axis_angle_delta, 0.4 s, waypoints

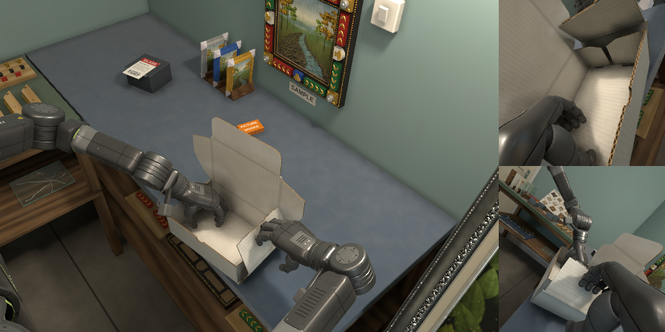R 524 -172 108, -3 45 -89, -8 89 45, 57, tips 15 10 124, 21 82 125, 4 82 125, -12 84 121, -27 85 109. L 497 51 17, 0 -1 -100, -87 49 -1, 44, tips 15 -17 124, 22 -77 125, 4 -76 125, -13 -77 122, -27 -78 109. Base. Camera 131 -576 928, 45 55 -70, 78 -63 0

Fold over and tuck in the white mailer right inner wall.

right position: -0.6 6.1 -0.2; rotation: -0.73 -0.10 0.68 10.2; gripper: 5.7; thumb: 0.0 0.0 0.0; index: 0.0 0.1 0.0; middle: 0.0 0.1 0.0; ring: 0.0 0.0 0.0; little: 0.0 0.0 0.0
left position: -0.2 0.2 -1.5; rotation: 0.93 0.01 0.37 0.3; gripper: 2.9; thumb: 0.3 -1.1 0.0; index: -0.1 0.3 0.0; middle: 0.0 0.0 0.1; ring: 0.0 0.0 0.1; little: 0.0 -0.1 0.0
base: 0.0 0.0 0.0
